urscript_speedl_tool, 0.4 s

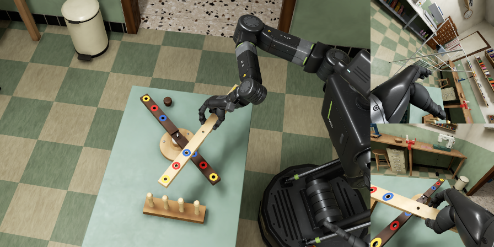R 39 1278 832, -24 92 -30, -80 -1 60, 29, tips 14 24 124, 23 68 125, 7 68 125, -10 42 56, -22 41 51. L 309 1086 327, -95 6 32, 28 -34 90, 96, tips 15 12 123, 21 -106 124, 4 -106 125, -13 -107 122, -28 -104 102. Base. Camera 1464, -3 84 55, 100 4 0

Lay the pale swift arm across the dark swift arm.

speedl(in_tool([0.012, 0.190, 0.076, -0.20, 0.02, 0.49]), a=5) # right
rq_move(217) # right
set_thumb([0.000, 0.000, 0.000]) # right
set_index([0.000, 0.000, 0.000]) # right
set_middle([0.000, 0.000, 0.000]) # right
set_ring([0.000, 0.000, 0.000]) # right
set_little([0.000, 0.000, 0.000]) # right
speedl(in_tool([0.000, -0.001, 0.001, 0.00, 0.00, 0.00]), a=5) # left
rq_move(0) # left
set_thumb([0.000, 0.000, 0.000]) # left
set_index([0.000, 0.000, 0.000]) # left
set_middle([0.000, 0.000, 0.000]) # left
set_ring([0.000, 0.000, 0.000]) # left
set_little([0.000, 0.000, 0.000]) # left
set_base([0.000, 0.000, 0.000])
